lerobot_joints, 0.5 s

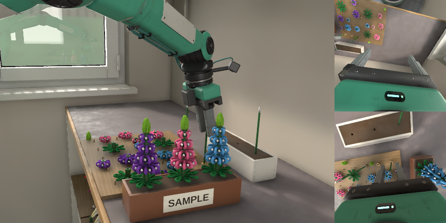R joints 109 44 -125 85 -82 60 39, 710 -341 122, 22 -1 -98, -2 -100 0, 30. L joints 118 18 -91 72 -67 104 -123, 626 61 431, 0 0 -100, 0 100 0, 110. Torso joints 602. Base. Camera 315 -996 358, 38 89 -25, 92 -39 2
{"right_j1.pos": 109.1, "right_j2.pos": 43.9, "right_j3.pos": -125.4, "right_j4.pos": 84.7, "right_j5.pos": -82.3, "right_j6.pos": 60.0, "right_j7.pos": 38.5, "right_grip.pos": 27, "left_j1.pos": 117.9, "left_j2.pos": 17.7, "left_j3.pos": -91.4, "left_j4.pos": 72.4, "left_j5.pos": -66.5, "left_j6.pos": 104.4, "left_j7.pos": -122.6, "left_grip.pos": 100, "t1.pos": 601.7, "forward.pos": 0.0, "left.pos": 0.0, "turn_left.pos": 0.0}

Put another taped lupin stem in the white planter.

{"right_j1.pos": 109.0, "right_j2.pos": 43.9, "right_j3.pos": -125.3, "right_j4.pos": 84.5, "right_j5.pos": -82.1, "right_j6.pos": 60.0, "right_j7.pos": 38.3, "right_grip.pos": 0, "left_j1.pos": 117.9, "left_j2.pos": 17.7, "left_j3.pos": -91.5, "left_j4.pos": 72.4, "left_j5.pos": -66.5, "left_j6.pos": 104.4, "left_j7.pos": -122.6, "left_grip.pos": 100, "t1.pos": 601.7, "forward.pos": 0.0, "left.pos": 0.0, "turn_left.pos": 0.0}
